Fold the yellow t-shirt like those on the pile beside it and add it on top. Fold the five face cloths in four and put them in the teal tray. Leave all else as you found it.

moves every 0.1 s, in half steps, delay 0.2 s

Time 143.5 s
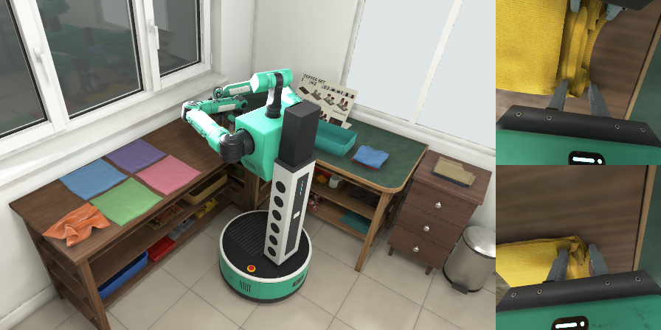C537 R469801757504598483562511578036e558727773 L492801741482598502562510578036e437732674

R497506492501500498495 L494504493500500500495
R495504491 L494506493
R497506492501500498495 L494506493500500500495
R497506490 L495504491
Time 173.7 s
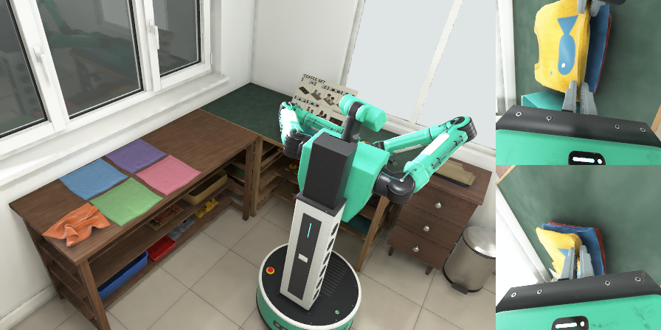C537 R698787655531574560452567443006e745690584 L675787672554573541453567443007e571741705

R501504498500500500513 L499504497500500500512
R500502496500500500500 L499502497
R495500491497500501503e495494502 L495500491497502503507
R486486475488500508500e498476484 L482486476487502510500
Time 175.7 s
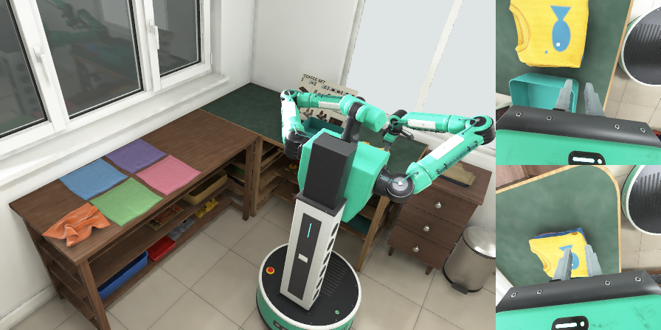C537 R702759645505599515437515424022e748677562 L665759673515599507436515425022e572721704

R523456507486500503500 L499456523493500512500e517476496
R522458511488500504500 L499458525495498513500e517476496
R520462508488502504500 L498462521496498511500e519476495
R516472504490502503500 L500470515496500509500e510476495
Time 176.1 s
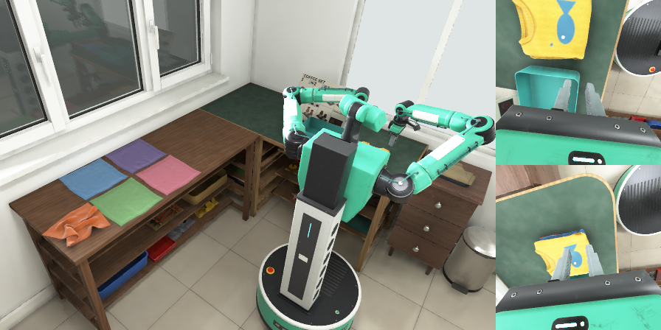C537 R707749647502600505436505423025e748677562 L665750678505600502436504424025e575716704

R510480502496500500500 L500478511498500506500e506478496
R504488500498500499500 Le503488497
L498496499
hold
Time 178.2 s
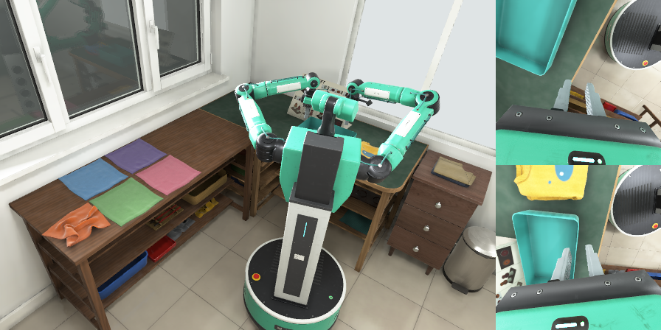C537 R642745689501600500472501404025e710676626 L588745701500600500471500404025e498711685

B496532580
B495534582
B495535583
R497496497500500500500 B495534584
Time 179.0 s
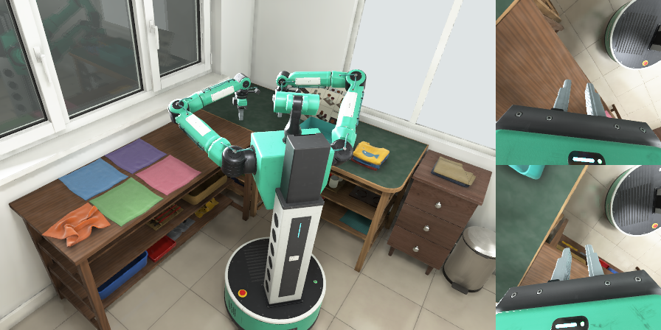C537 R545745697500600500521500402025e635676674 L493745681500600500521500402025e421711625

R503498497 B495533581
B496532579
B496531576
B496530573
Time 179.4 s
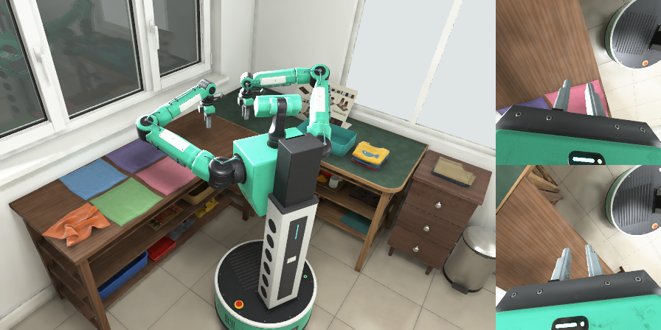C537 R499745683500600501544500410025e592676683 L451745655500600500544500410025e396711582

B496529570
B497527566
B497525562
B497523557
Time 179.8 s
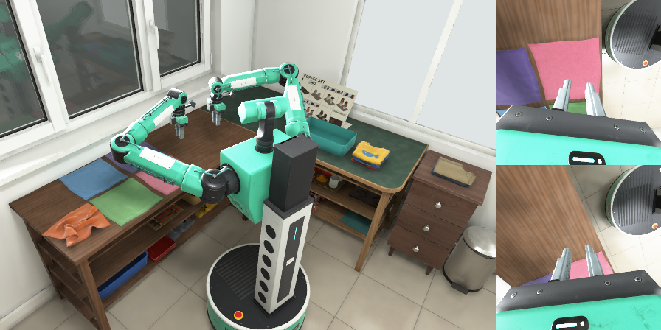C537 R459745659500600501564500423025e554676681 L419745620500600500564500423025e383711542

B497521551
B498519546
B498516540
B499514534
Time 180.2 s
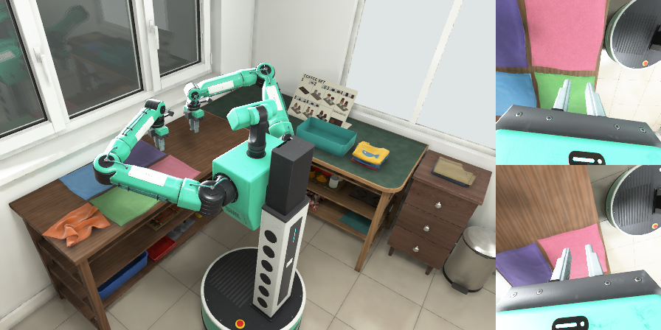C537 R439745641500600501574500433025e526676675 L405745598500600500574500433025e380711510

B499511528
B499509521
B499506515
B500503508
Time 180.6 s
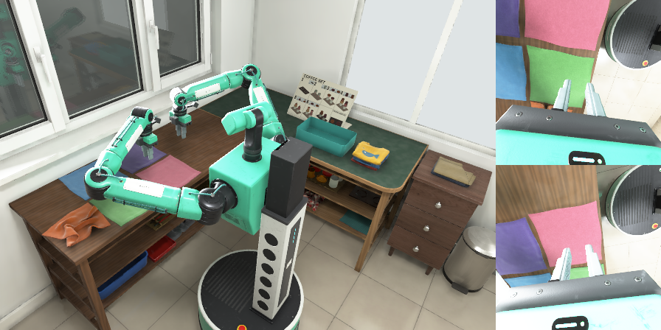C537 R428745628500600501580500439025e511677670 L398745582500600500579500439025e380711493

hold
hold
hold
hold
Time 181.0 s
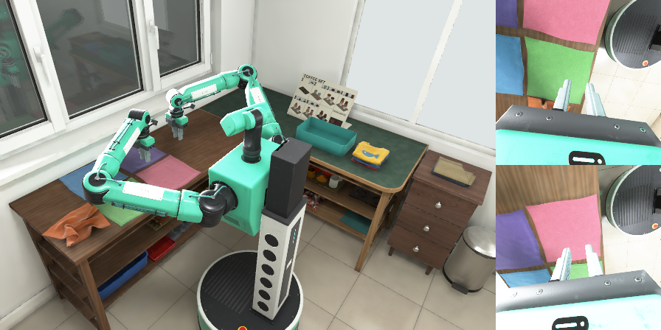C537 R426745627500600501580500441025e509677669 L397745580500600500580500440025e380711490

hold
R511508500 L510508502
R523522502 L521520506
R537536504 L534536513
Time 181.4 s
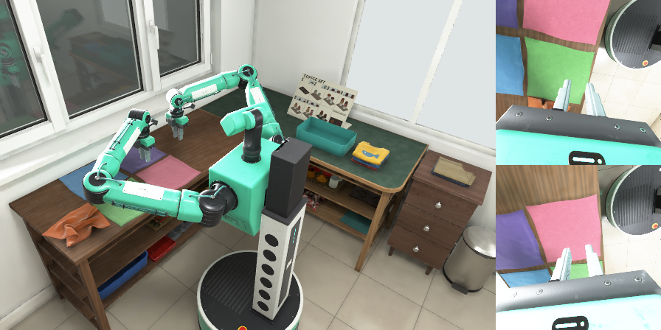C537 R427746627500600501580500441025e509677670 L397746580500600500580500440025e380711490

R547548506501502503503 L541548516502502501503
R549558506 L544558515501502503500
R548562504e520518521 L542560514
R544564502500502500500 L540564513
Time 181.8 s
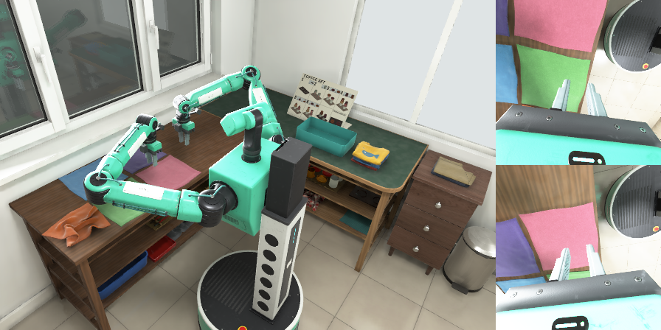C537 R436756628499600501580502440028e515680675 L405756583499600501580501440028e380716494

R540564503 L536564512502502501500
R534564501502502501500 L531566508e498528516
R530564501502502501504 L528564507502502501504
R526566499e494524510 L522564504
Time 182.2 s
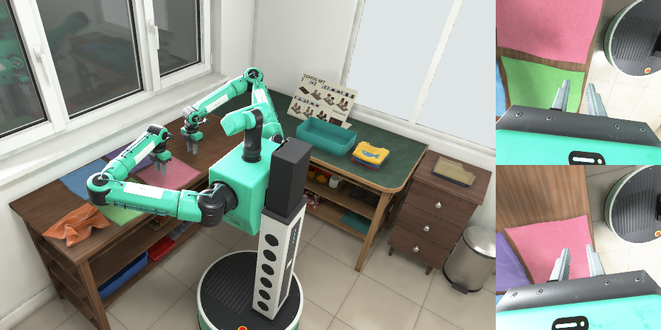C537 R444770629498600502579502439028e518685678 L413771586498600501579502439028e379722499

R522568500501502503500e488524508 L518568503
R516568498e482526508 L513570501501502503500
R512568496e479546515 L511568500
R508566497e479562520 L508564497
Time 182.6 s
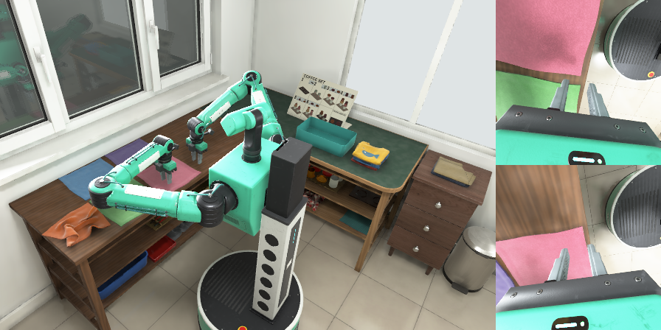C537 R449786629497600502578504438032e516690680 L417786587497600502578503438032e379729501

R503560497 L505560498
R503546499 L503546497
R503530499 L501530496
L501512496
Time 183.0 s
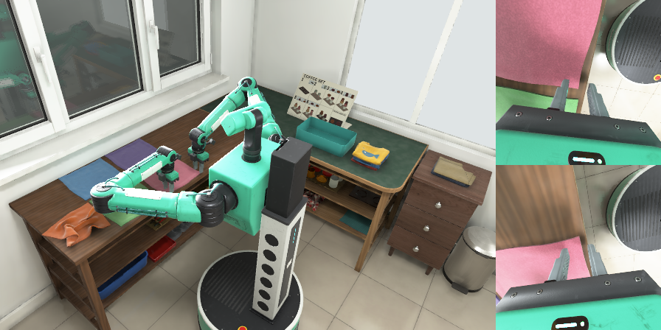C537 R450799628497600502578504438032e512700683 L418799587497600502578503438032e379736502

R501502498
hold
hold
hold
hold
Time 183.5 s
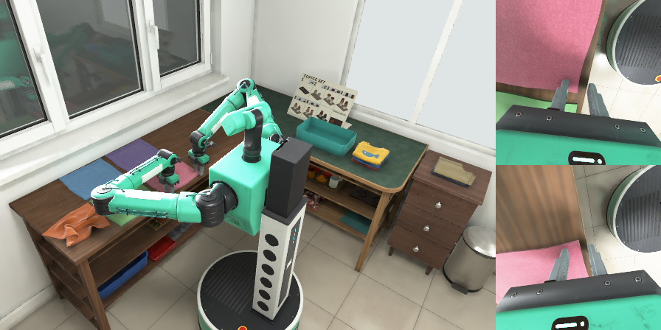C537 R450801628497600502578504438032e511701683 L418800586497600502578504438032e379737501

R499498497 L501498498
L499498497
hold
R501498498
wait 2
L501500498
R501500498 L501502498
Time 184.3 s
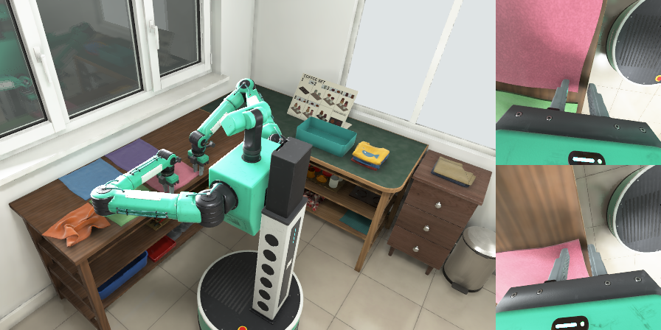C537 R449801628497600502578504438032e511701683 L417800586497600502578504438032e379737501

R501502498 L503504499
R503504499 L503504499
R503504499 L501504498
R501504498 L500502500
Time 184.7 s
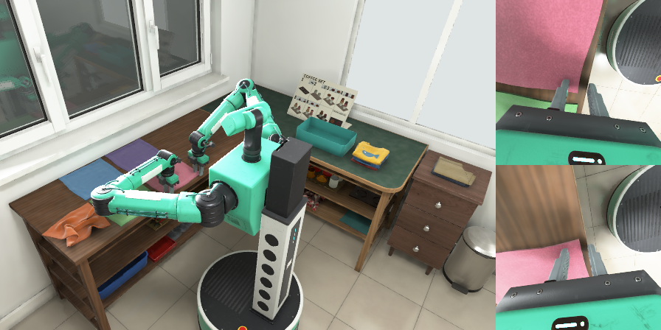C537 R449801628497600502578504438032e511701683 L417801586497600502578504438032e379738501

R501504498 L500502500
R503504499 L501504498
R503504499 L501504498
hold
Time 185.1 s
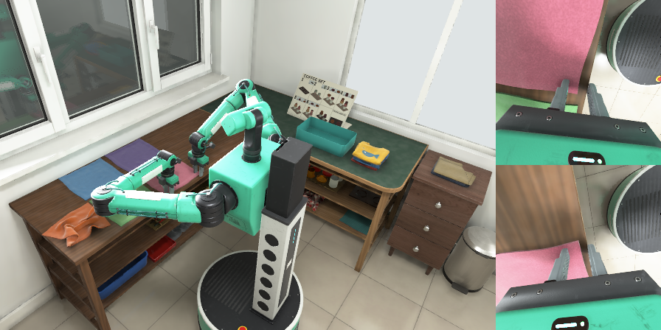C537 R449802628497600502578504438032e510702683 L417802586497600502578504438032e379738501

R500504500500500500496 L500504500500500500496
R499504502
R497504501501500498495 L497502501498500499495
R497502503 L497504503
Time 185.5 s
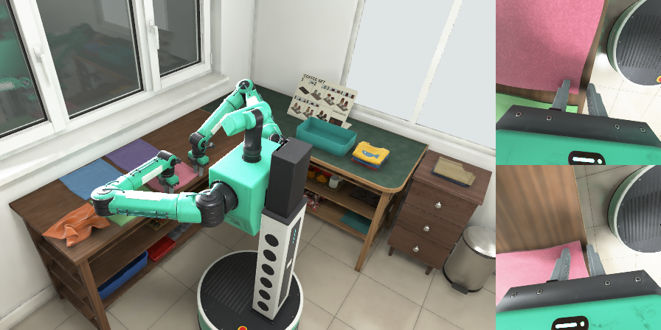C537 R449802628496600502578504438028e510702683 L417802586497600503578504438028e379738501

R497502503498500499496 L495504502500500500495
R497504503 L495502502
R497504503500500500495 L497504503500500500496
R496504505 L497504503
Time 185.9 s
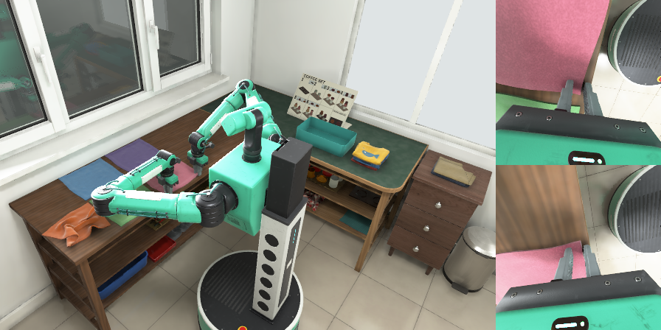C537 R448802629497600502578504438015e510702683 L416802587497600502578504438015e379738501

R497502503500500500495 L497502501499500497495
R497502503 L495504502
R496504505500500500496 L495504502500500500496
R496504505 L495504502
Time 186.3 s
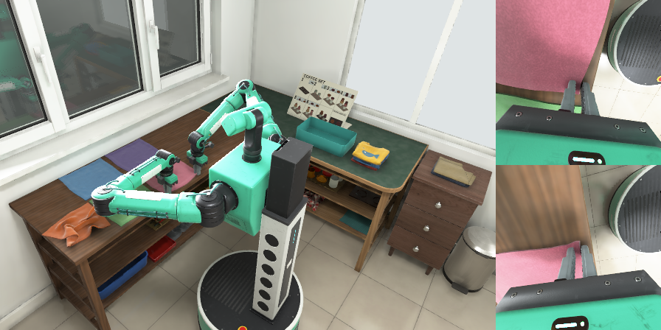C537 R447802629497600502578504438012e510702683 L415802588498600502578503438011e379738502

R496504505 L495504502
hold
R499504502 L497504501
hold
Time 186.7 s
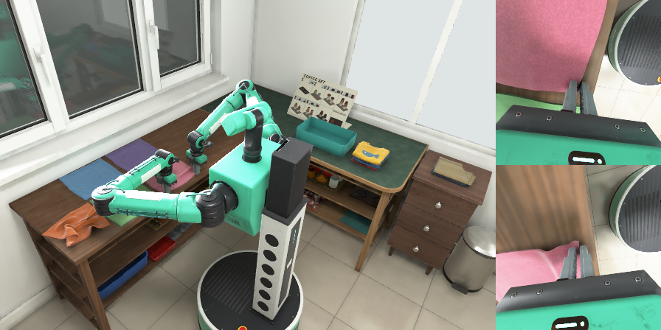C537 R447802630497600502578504438007e510703683 L415802588497600502578503437007e379738502

hold
L500502500
hold
hold
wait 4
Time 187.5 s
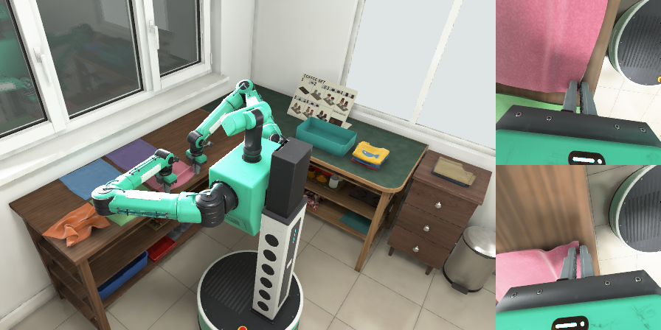C537 R446802630497600502578504438007e510703683 L414802589497600502578503438007e379738502

R500500500 L501500498
R500496500 L501498498
R500492500501500498500 L501492498
R502486501501500498495 L501488498500498500500
R503484499 L501486498500498500495
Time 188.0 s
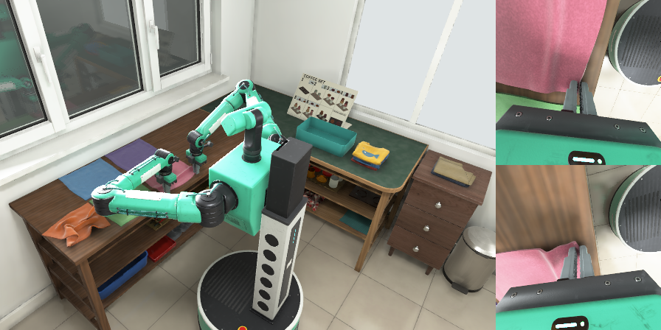C537 R446801630497600502578503438006e510702683 L414801589497600502578503438005e379738502

R501484498 L501484498
R501488498 L501488498
R501492498 L501492498
R501494498
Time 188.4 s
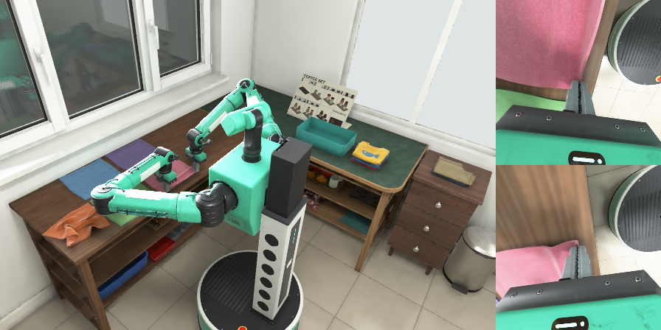C537 R446798630498600502578503438003e511701683 L414798589498600502579503438003e379737502

hold
hold
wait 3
R502490501 L500488500
R499478502 L499478502
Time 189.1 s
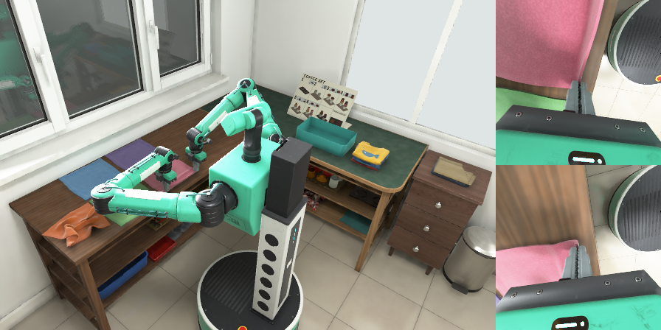C537 R446798630498600502578503438003e511701683 L414798589497600502579503438003e379736502

R496464505498500499500 L495464507498500499500
R493456508497502497500 L490456509497500497500
R489454513497502497500 L487452512497500497500
R482452514497500497500 L484452513499500497500
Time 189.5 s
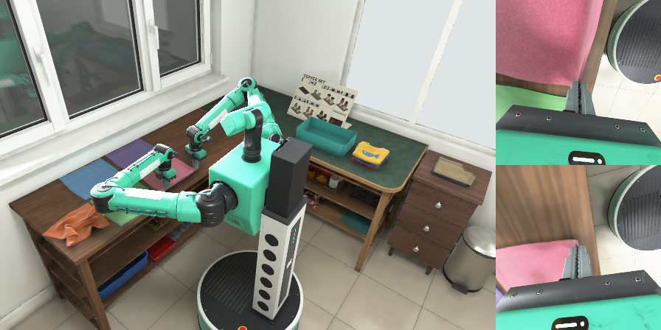C537 R446792631498600501578502438003e514698683 L413792590498600501578502438003e379733503

R478452517e502486494 L478452517499500497500
R475454520499500497500e497484492 L473454519497500497500
R470460522497500497500e492490493 L470460522497500497500
R469468524497500497500 L469468524497500497500
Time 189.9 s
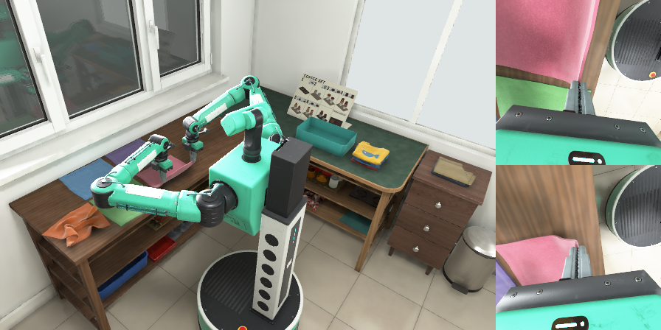C537 R441782635501600499578499438003e515695683 L409782593501600499579499438003e379728505

R466476527498500495500 L466474527497500497500
R463478528496500494500 L463476528496500494500e506488528
R460482530496500494500 L460482530496500494500e507488531
R460486531496500494500 L460488531496500494500
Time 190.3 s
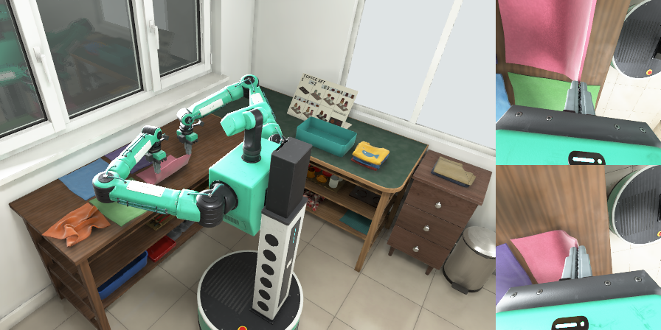C537 R434776641505600497578494438003e512695681 L402776599504600497578495438003e380726510

R460494531496500494500 L460494531496500494500
R460500530494500493500 L460500531494500493500
R460506530494500493500 L460508530494500493500
R462512530496500494500 L460514530496500494500
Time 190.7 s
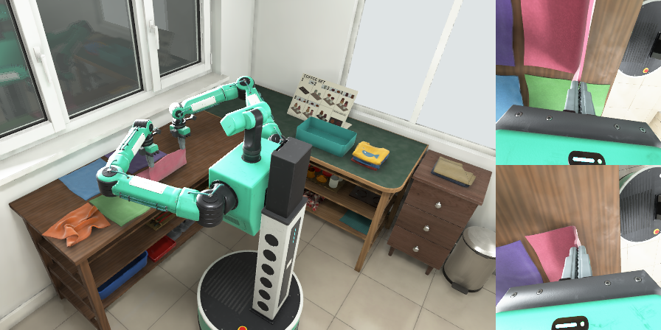C537 R425774648509599493578488438003e506698680 L393774607509599493578488438003e382725518

R462518530497500492500 L461518528496500494500
R463520528495500491500 L464520527494500493500
R466526525494500493500e455528482 L466524525493500495500
R472530523496500494500 L469530524495500496500
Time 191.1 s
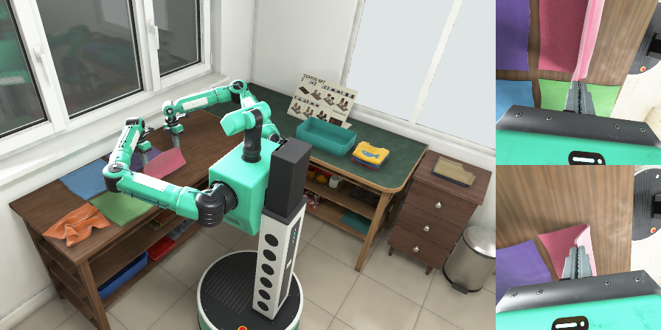C537 R416777655515598488577481439003e497704677 L384777614515598488577481439003e386728528

R475534520496500494500 L472536521496500494500
R473540519496500494500 L476542518496500494500
R476542518496500494500 L476544516495500496500
R478544517498500495500 L476542516495500496500
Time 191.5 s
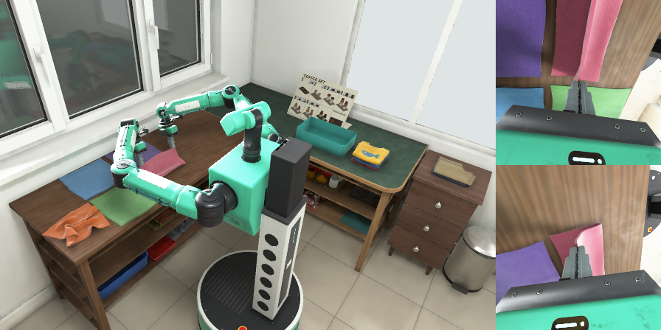C537 R409784660520597484576475440003e489711674 L377784619520597484576475440003e390733538

R482542514499500497500 L482540514497500497500
R485538511499500497500 L485538511499500497500
R490528509499500497500 L489530506
R494518504 L495520502498500499500
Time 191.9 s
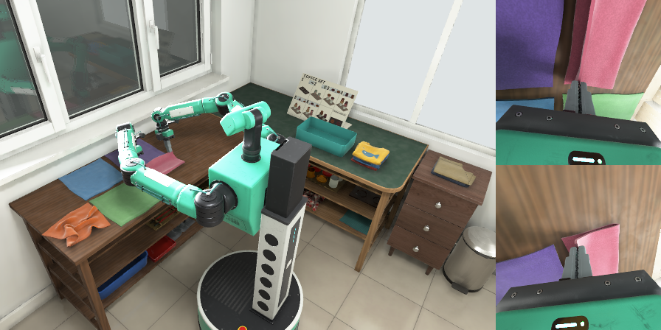C537 R404794664523596482575471440003e482719671 L372794623523596481575470441003e396738547

R497508501
R501500498500500500500
L501498496
hold
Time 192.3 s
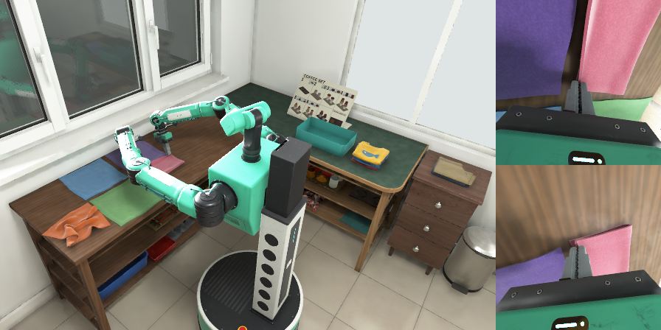C537 R403798665524595481574470440003e481721670 L371798624524595481575469441003e399739550

hold
hold
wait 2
L504496495
hold
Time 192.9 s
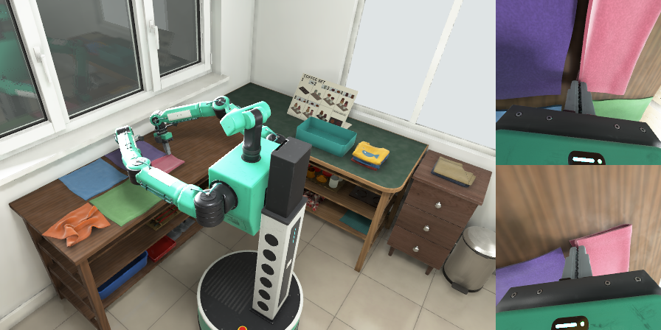C537 R403798665524595481574470440003e481721670 L371798624524595481575470441003e399739550

hold
hold
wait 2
R503498499498500499500 L505500493
R503500497 L508502490501500498500
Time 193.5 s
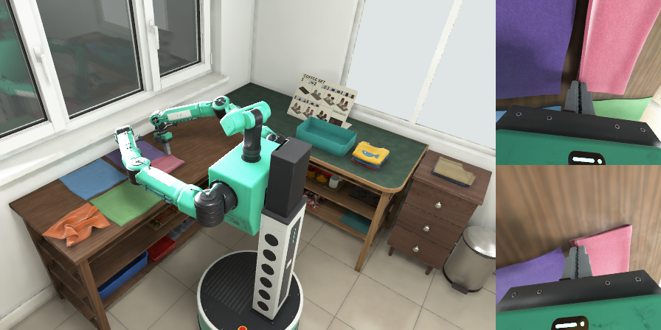C537 R403798665524595481574470441003e481721670 L371798624524595481575470441003e398739550

R504500495 L509502488e495500496
R504500495 L509502488
hold
L504500495
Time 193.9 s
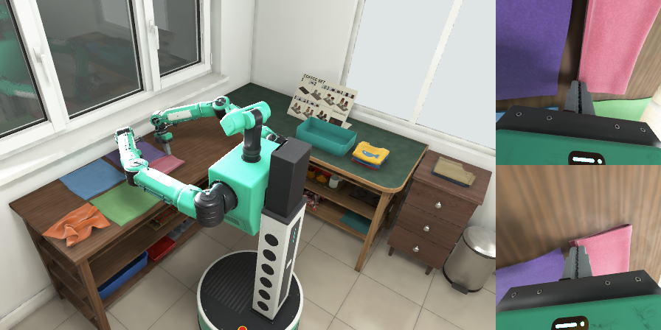C537 R403798665524595481574469441003e481721670 L372799623524595481574469441003e396739547

R503498499
hold
R503498499500500500510 L501498496500500500510
R501498498500500500506 L501498498500500500506
R498496499501498498503 L498496499500500500506
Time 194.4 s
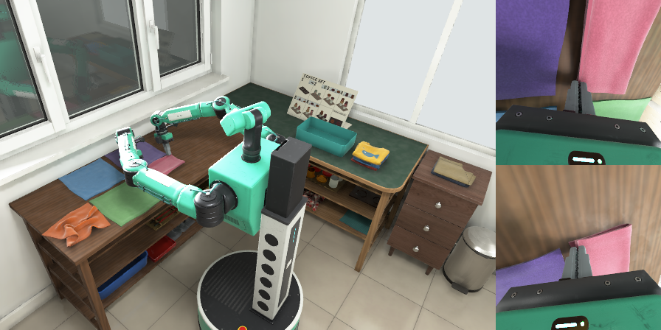C537 R403798665524595480574469441013e481721670 L372799623524595481574469441009e396739546

R497496501 L498496499
R497494501 L497492501
R497476501501496503500 L497474503
R497456503502490505503 L496452500501500503500
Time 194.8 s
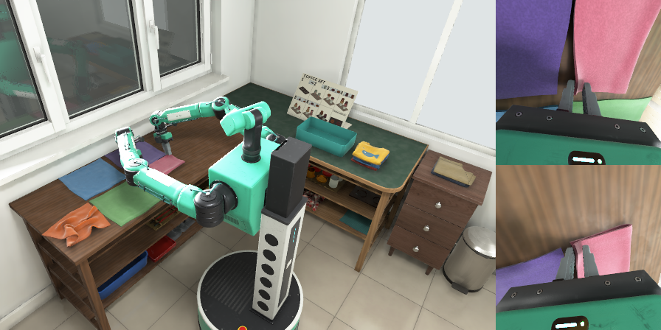C537 R402798665525595481575469441016e480722669 L371798623525595481575469441015e397739548

R503454499503482508500 L498448493504500506500
R511464494505472510500 L502456484505500509503
R517472489506468513500e523468513 L504464478505500509500
R520476486506470513504 L506466474508500507500
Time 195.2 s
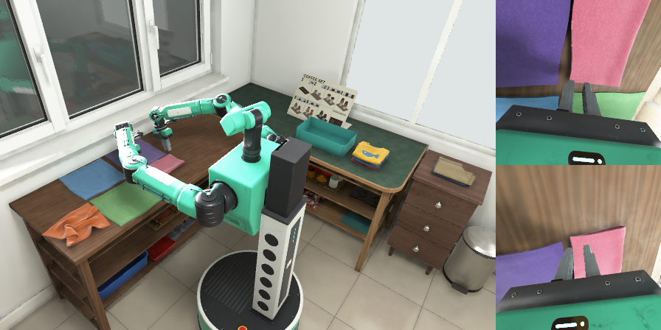C537 R403790666522597486584474451019e483716671 L371789622521596483576473440018e394734544

R523478485506470513500 L507468472508500507500
R525482486506468511500 L505470470506500507500
R521486489506468511500 L505470472506500507500e482478459
R516490491504470512504 L503472471506500507500e484480459
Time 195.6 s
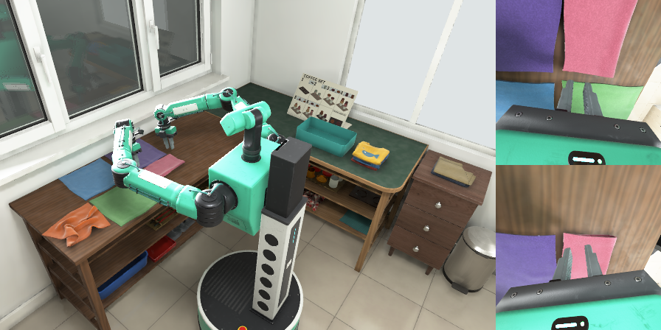C537 R408785663514599496596486475023e491709675 L372781616514598489577482439018e388730532

R514494491501468509500 L502472473506500507500
R513498494500468504500 L501472475
R511498494499468502500 L501472477503500503500
R511498494499466504503 L501474477503500503500
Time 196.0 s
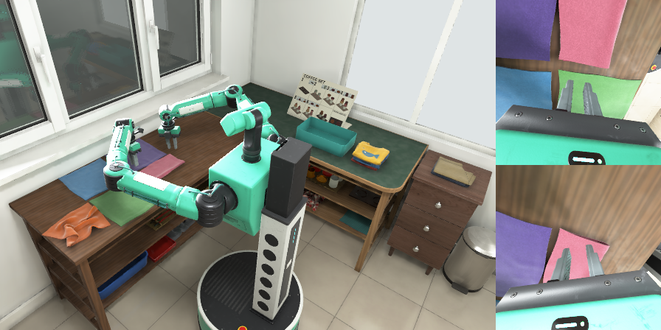C537 R411785662508600500600492498027e496708678 L372776611510599492578487438018e384726523

R511500494499466504500 L501472477503500503500
R511500494499466502500e506498502 L501472477503500503500
R510500495499466502500e503502503 L501474477503500503500
R510500495499468502503e507504505 L499474474501500503500
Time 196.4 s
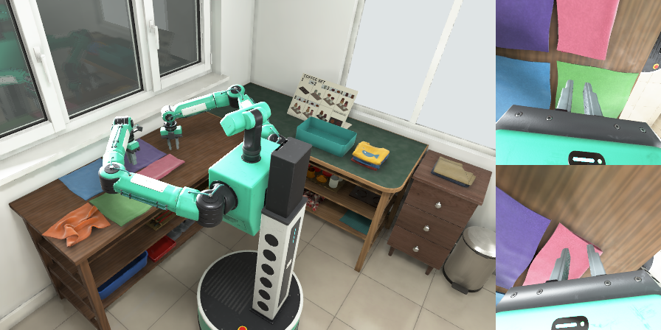C537 R413785661506600500598494521030e499708680 L372771607507600494578491438018e382723517

R510504495499468502500 L499476476501500503500
R509502495499466504500 L499476476503500503500
R506504496499466504500 L497476475503500503500
R508506497499466504504 L497476475503500503500
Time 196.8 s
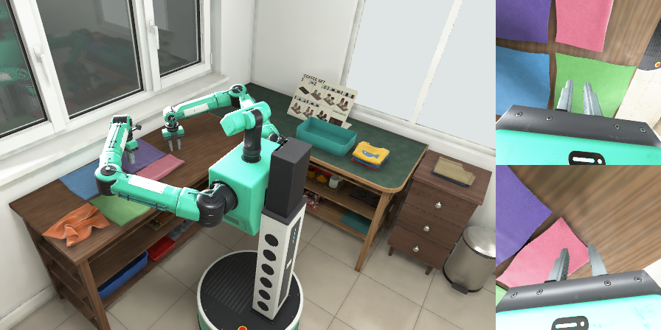C537 R414786660504600501589496545033e501708681 L371766602505600496578494438018e381721511

R506508496499466502500 L496478477503500503500
R505508498499468502500 L496480477503500503500
R505508498499470502500 L496482477503500503500
R504510500501472503500 L495482479
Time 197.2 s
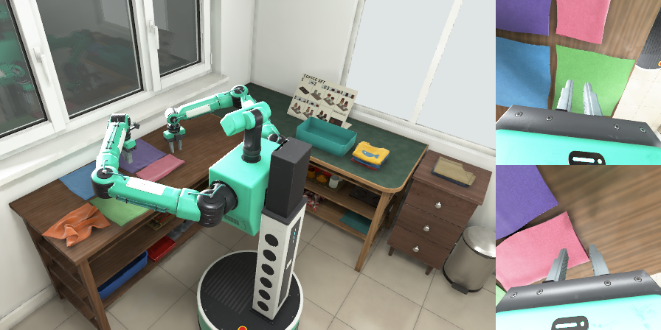C537 R415788659502600501575498566037e503711683 L370761597502600499578497438018e380719505

R503508499501478503500 L498486484501500503500
R503504499499486502500 L498490488
hold
R501498498500498500500
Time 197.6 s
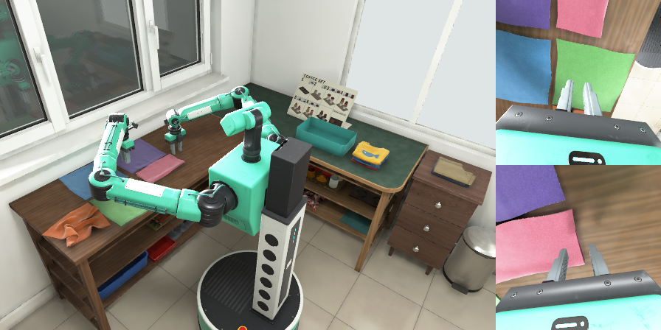C537 R416790660500600501563499578037e504712684 L369759593501600500578499438018e380718501

hold
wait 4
L502498501
hold
hold
